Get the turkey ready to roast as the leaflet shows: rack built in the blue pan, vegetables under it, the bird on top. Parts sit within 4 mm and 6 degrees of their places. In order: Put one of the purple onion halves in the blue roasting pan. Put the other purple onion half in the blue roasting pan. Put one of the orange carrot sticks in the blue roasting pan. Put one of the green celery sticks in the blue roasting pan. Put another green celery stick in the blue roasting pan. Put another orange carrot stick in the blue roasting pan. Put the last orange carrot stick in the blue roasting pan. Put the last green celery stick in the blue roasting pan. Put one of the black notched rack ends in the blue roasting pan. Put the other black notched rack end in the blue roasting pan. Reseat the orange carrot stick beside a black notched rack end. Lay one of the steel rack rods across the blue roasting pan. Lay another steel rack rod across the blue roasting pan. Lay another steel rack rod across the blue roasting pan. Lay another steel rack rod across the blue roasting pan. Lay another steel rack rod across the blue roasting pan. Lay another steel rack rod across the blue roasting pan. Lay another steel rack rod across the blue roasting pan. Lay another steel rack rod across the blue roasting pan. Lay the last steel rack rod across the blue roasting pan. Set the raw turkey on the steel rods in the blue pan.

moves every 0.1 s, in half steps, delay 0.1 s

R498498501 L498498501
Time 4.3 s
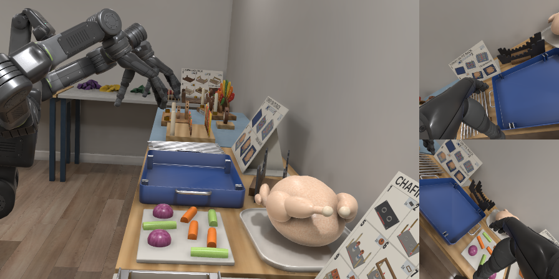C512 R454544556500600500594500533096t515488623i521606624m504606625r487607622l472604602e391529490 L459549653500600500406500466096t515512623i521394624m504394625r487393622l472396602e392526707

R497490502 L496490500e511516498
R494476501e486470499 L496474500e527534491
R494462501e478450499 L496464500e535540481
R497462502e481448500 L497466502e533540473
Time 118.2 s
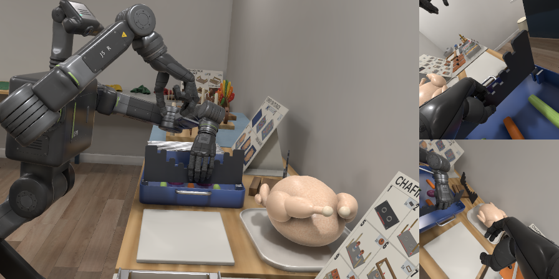C512 R480542520500600501594499535032t515523624i524570625m507570625r490541566l478539559e413541469 L494605591492600494510507599000t518460624i523444625m504447624r488451621l473447609e468576684

L498542504
L496532505
Lt500476486i496517492
L497496502499500498500t502479488i495517493m500501500l500502499
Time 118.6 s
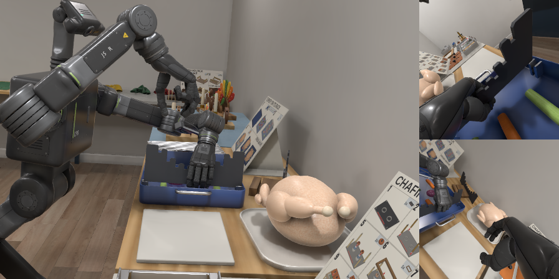C512 R481542520500600501594500535032t515523624i524570625m507570625r490541566l478539559e413541469 L494612591491599495510506599000t517449620i524444625m505453621r488452620l473447610e467579684

hold
Ll501502499
L501494502t503478488i501520492m500502500
L501488502
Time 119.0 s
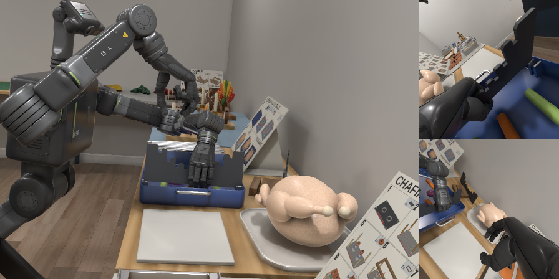C512 R480542520500600501594500535032t515523624i524570625m507570625r490541566l478539559e413541469 L494612591492600494511506599000t516449620i518442625m505453621r488453620l472447609e467579685

L500480500t503478487
L498468501m500502499
L496458500t502477486
L497452499i494519491
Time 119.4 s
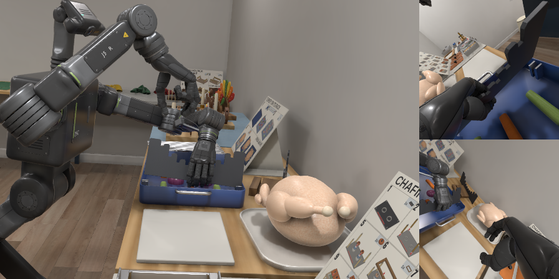C512 R481542520500600501594500535032t515523624i524570625m507570625r490541566l478539559e413541469 L494608592492600494510506599000t518449620i526444625m505454622r488452620l473447609e467578685

L498454501
L499466503t503477486l502502499
L498476504
L498486504
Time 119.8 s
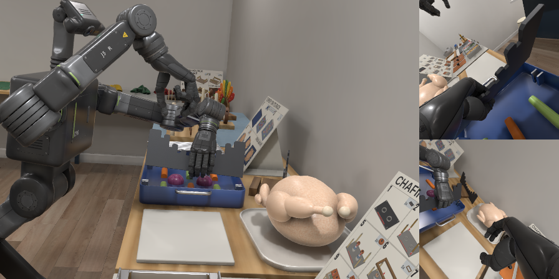C512 R480542520500600501594500535032t515523624i524570625m507570625r490541566l478539559e413541469 L494601591492600494510507599000t516448620i522443625m505454621r488452620l472447609e469575684

Lm500502499l501501500
Lr500501499l501500500
L498496501
Lt505478486l501501499
L498496501503500501500
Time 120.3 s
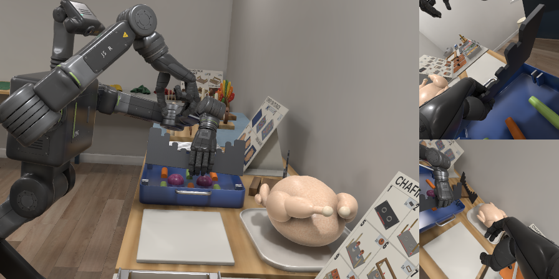C512 R480542520500600501594500535032t515523624i524570625m507570625r490541566l478539559e413541469 L494600591492600494510507599000t516448620i522443625m505454621r488452619l473447609e469574684

L498498504507502500500
L497500502515504498500l501500500
L497502502523504495500i498521490
L497502502530506496500t506478486
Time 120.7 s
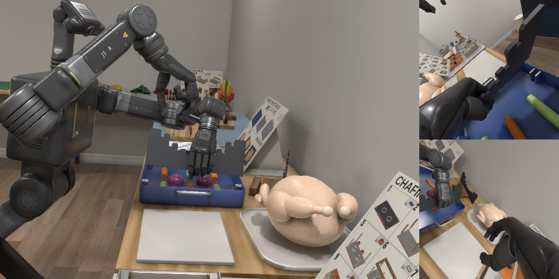C512 R480542520500600501594500535032t515523624i524570625m507570625r490541566l478539559e413541469 L494601592493600502512499599000t516448620i522443625m505454621r488453619l473447609e470573682

L495504503535508495500
L495506503535508495500i500521491
L496506505535506495500
L496504505528504497500
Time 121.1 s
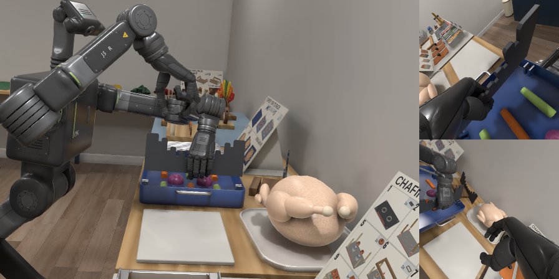C512 R480542520500600501594500535032t515523624i524570625m507570625r490541566l478539559e413541469 L493603593496597526517475595000t516448620i520442626m504454621r488452619l473447609e473566674

L497500502520504498500t506479487i499522490l499501500
L497498502511502498500i499523490e503486486
Ll500501500
Lt503479488
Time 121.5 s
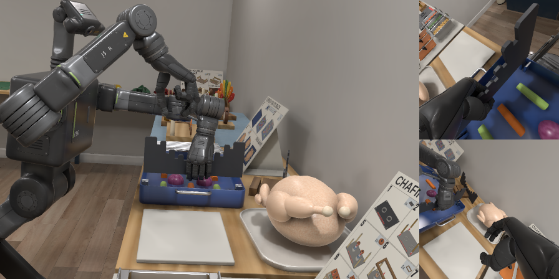C512 R480542520500600501594500535032t515523624i524570625m507570625r490541566l478539559e413541469 L493603594498592538518463591000t516447619i520442626m504454621r488452619l472447609e475563668

L498496501i501522491l500501500
Lr500499501
L498498501497502499500t504479487i502522491l501501500
L497500502496504500500i504521491
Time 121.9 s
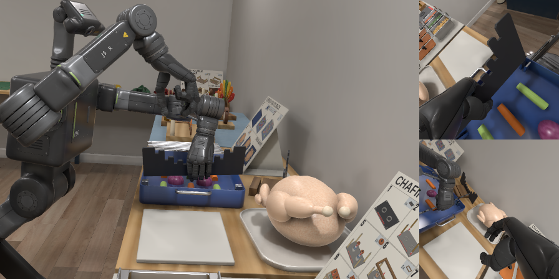C512 R480542520500600501594500535032t515523624i524570625m507570625r490541566l478539559e413541469 L493603594498592538518463591000t515447620i516441626m504454621r488452620l472447609e475562668

L498502504492504502500r500501500l501502499
L499508505488506503500i503522491l500501499
L499514505486508504500i499523490l501501499
L498520504489506502500
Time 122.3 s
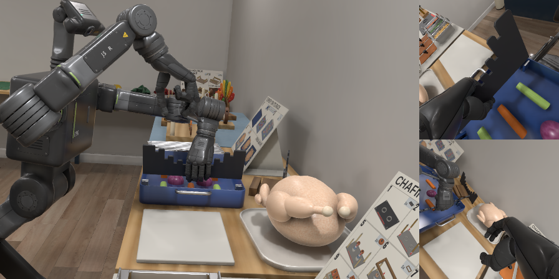C512 R480542520500600501594500535032t515523624i524570625m507570625r490541566l478539559e413541469 L493606594498595533522469592000t517447619i524443626m505454621r488452620l473447609e474564670

L498522501494504501500i496523489r500501499
L498526501i499522490r500501500l502501500
L499532503l501500500
L498538504i498523490
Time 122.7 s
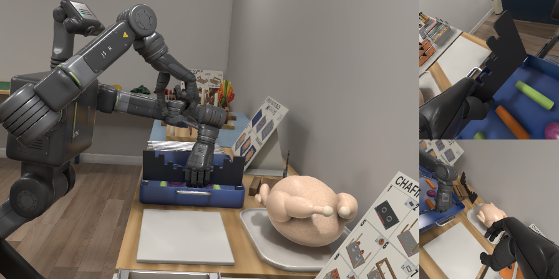C512 R480542520500600501594500535032t515523624i524570625m507570625r490541566l478539559e413541469 L493611594498596529525472593000t516446619i522443626m504454621r488453620l474447609e473569672

L497550507i496521490r500501500l498499500
L498562508i496518492
L498572513e495528503
L498562508r500501500e496518500
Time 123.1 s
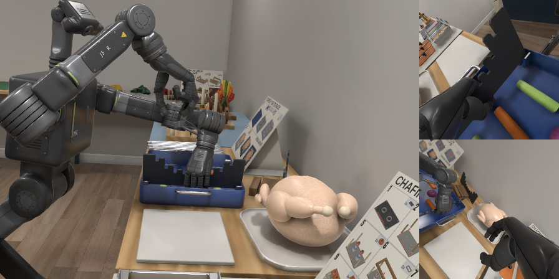C512 R480542520500600501594499535032t515523624i524570625m507570625r490541566l478539559e413541469 L493615593498596526524475594000t516448620i524445625m505455621r488454620l473447609e473572672

L504502500500500500500e500500500
R508502498
Lr500499500
hold
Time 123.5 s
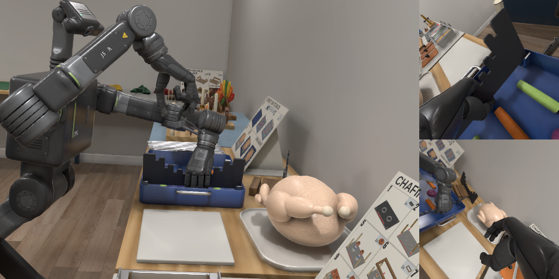C512 R480542520500600501594500535032t515523624i524570625m507570625r490541566l478539559e413541469 L493615593497597524525478594000t517448620i524445625m505455621r488455620l473447609e472572673

hold
L502504499r500501500
L500502500t502479487i496517492
Lt502480487
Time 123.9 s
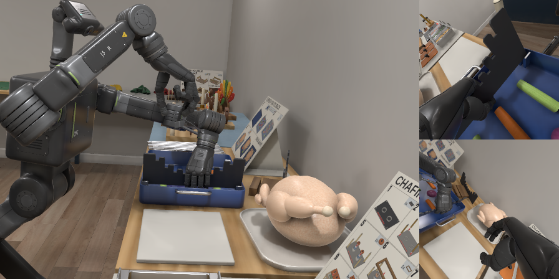C512 R480542520500600501594499535032t515523624i524570625m507570625r490541566l478539559e413541469 L493614593498597524524477594000t517448620i524445625m505455621r488454620l473447609e472572673

L498500501i497516493r500499500
L499500503t502481486r500498501
L498496504
L498492504t502480487r500501500
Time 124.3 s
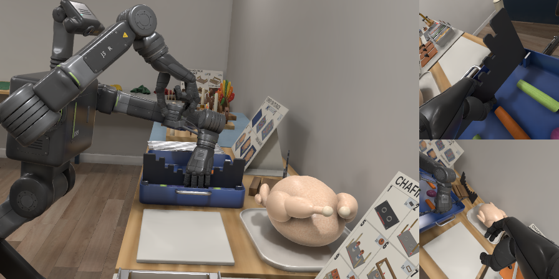C512 R480542520500600501594500535032t515523624i524570625m507570625r490541566l478539559e413541469 L493614593498597525524476594000t517447619i527447625m505455621r488454620l473447609e472572673

L498488504r500501499
L498476504
L497466502t502479488r500499500
L496458500r500501500
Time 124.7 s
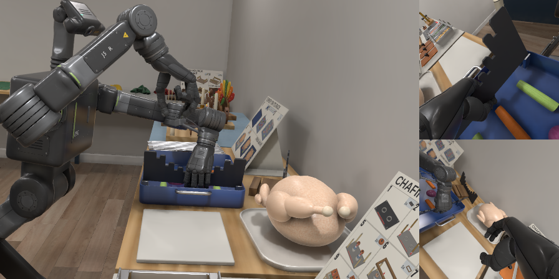C512 R481542520500600501594500535032t515523624i524570625m507570625r490541566l478539559e413541469 L493612594498597526524476594000t517448619i527448624m505456621r488454620l473447609e473571673

L497458499t503478488i492514493r500501500
L498466501
L498478501t504480488r500499500l501502499
L499486503t504481488i499521491r500498501
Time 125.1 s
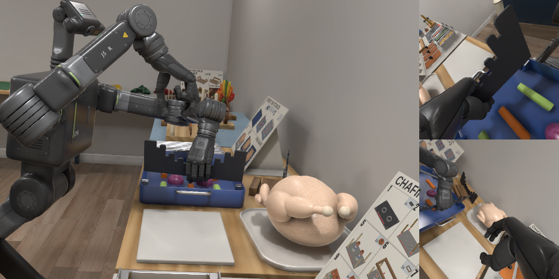C512 R480542520500600501594500535032t515523624i524570625m507570625r490541566l478539559e413541469 L493605593498597526524476594000t515446619i519442626m504456620r488455620l472446609e473567673

Li501523490m500499501r500499500
Lt504481488r500501500
Li496518492m500501500r500502499
Li494515493
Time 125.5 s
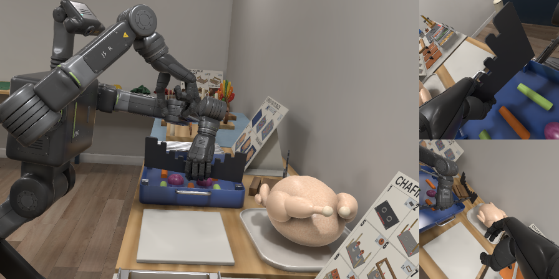C512 R480542520500600501594500535032t515523624i524570625m507570625r490541566l478539559e413541469 L493604593498597526524476594000t516446619i526447625m504455621r488454620l473445609e473567673

L497496502497500499500r500501500
L497496502493498500500i498519491r500499500
L498496504490496499500i500522490m500499501
L499496503482494497500l500500501
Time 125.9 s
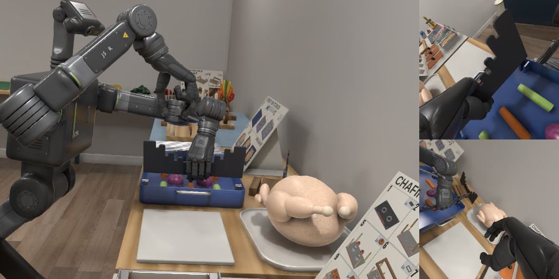C512 R480542520500600501594500535032t515523624i524570625m507570625r490541566l478539559e413541469 L493605593498597523524478595000t515446619i519442626m504456620r488454620l473447608e473567673

L498498504475492497500r500501500l499500500
L499498505469490495500l499500500
L499498505469490495500l500502500
L499498505471490494500r500499500l500501500
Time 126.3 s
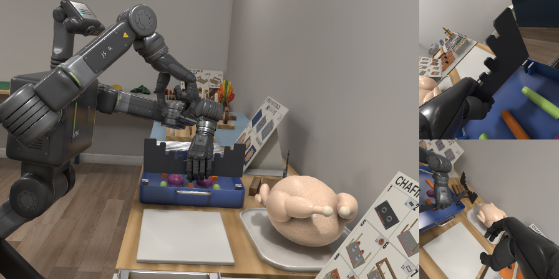C512 R480542520500600501594500535032t515523624i524570625m507570625r490541566l478539559e413541469 L493605593500600506517494598000t515445619i521443626m504456620r488455620l472446609e470572681

L498500504474492495500e477522540
L498498504482494497500l500502500
L497498502488496500500r500501500
hold
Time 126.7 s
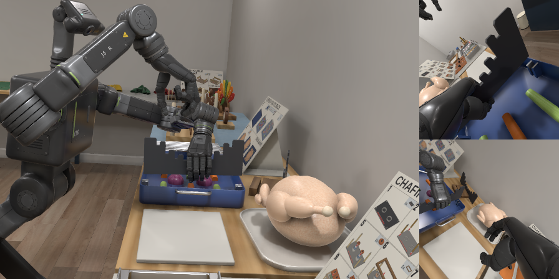C512 R480542520500600501594500535032t515523624i524570625m507570625r490541566l478539559e412541469 L493605593503599490512509599000t515445619i521443626m504456620r488454620l471447609e466577689

Ll500502499
L499494503499500498500m500498502r500499500l500502499
hold
hold
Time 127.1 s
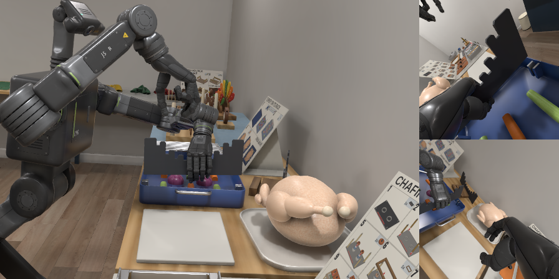C512 R481542520500600501594500535032t515523624i524570625m507570625r490541566l478539559e412541469 L493605593503599489512511599000t515445619i521443626m504456620r488454620l471449609e465578689

L498496504501502502500r500501500
L498496504504508502500
L498496501504510502500l501501500
L498496501504512502500r500499500
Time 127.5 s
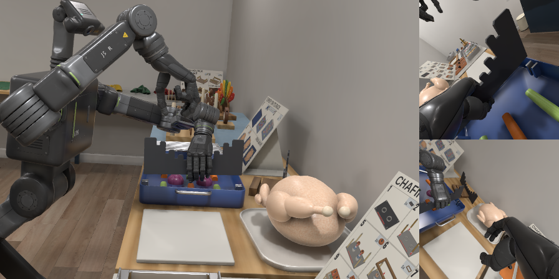C512 R480542520500600501594500535032t515523624i524570625m507570625r490541566l478539559e412541469 L493605593502600490515509598000t515445619i521442626m504456620r488455620l471449609e466577689

L498494501504508502500
hold
Lr500501500
L498496504
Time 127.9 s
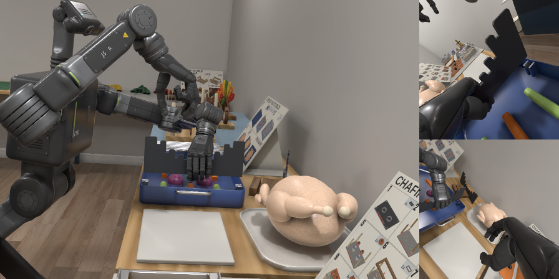C512 R481542520500600501594500535032t515523624i524570625m507570625r490541566l478539559e412541469 L493605593500600492519508598000t515445619i521442626m504456620r488454620l471449609e467577687

Lm500497502
Lr500499500
hold
L498498501l500501500
L498502501r500501500
L498508501498502501500
